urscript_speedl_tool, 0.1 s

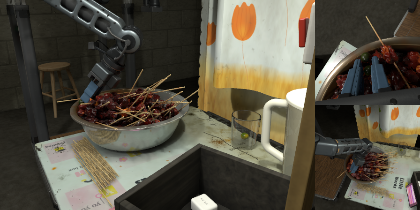R -216 271 804, -62 78 7, 29 14 95, 18. Camera 393, 0 35 94, 100 1 0

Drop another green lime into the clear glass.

speedl(in_tool([0.000, 0.000, 0.000, 0.00, 0.00, 0.00]), a=5)
rq_move(210)
